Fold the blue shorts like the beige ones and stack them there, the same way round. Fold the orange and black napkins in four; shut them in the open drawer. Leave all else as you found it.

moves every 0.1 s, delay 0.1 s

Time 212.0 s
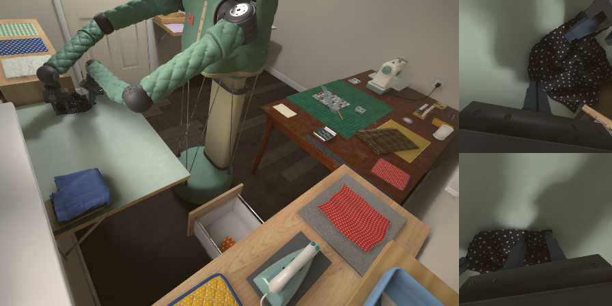C544 R303717517500600500418500443040e334630636 L332713540477596482411487544002e430639460

R502502500500500500497
hold
R502501500
R502501500500500500497
hold
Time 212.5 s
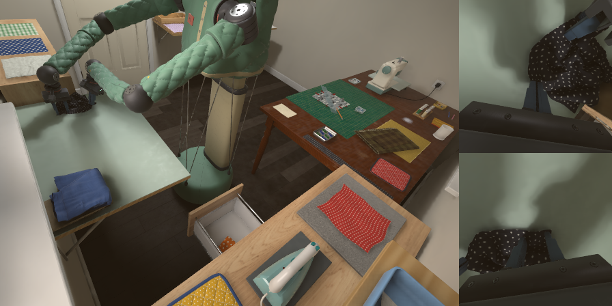C544 R303717517500600500418500443034e334630636 L332713540477596482411487544002e430639460

R502502500500500500497
hold
R502501500500500500497
hold
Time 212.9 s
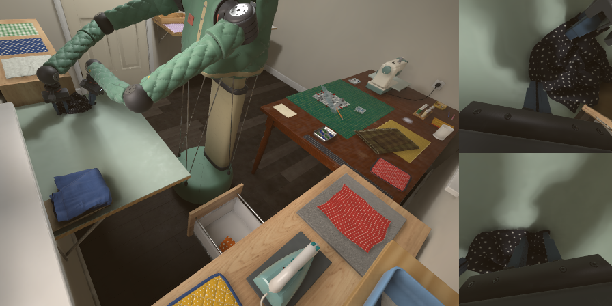C544 R303717517500600500418500443029e334630636 L332713540477596482411487544002e430639460

R502501500500500500497
R502502500
R502502500500500500497
R502501500
